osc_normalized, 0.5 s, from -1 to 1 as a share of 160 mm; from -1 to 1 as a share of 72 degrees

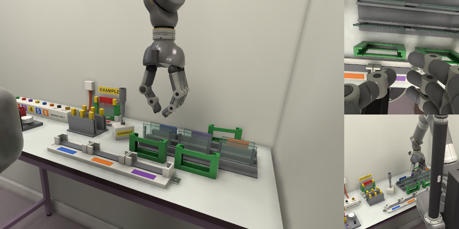R 524 29 180, 1 -5 -100, 32 -94 6, 15, tips 0 -20 175, 30 18 178, 0 18 178, -30 19 178. Camera 98 -325 328, 76 58 -30, 62 -78 7

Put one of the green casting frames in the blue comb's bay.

[0.031, -0.208, -0.127, -0.006, -0.003, -0.377, 0.80, 0.000, 0.000, 0.000, 0.000, 0.000, 0.000, 0.000, 0.000, 0.000, 0.000, 0.000, 0.000]
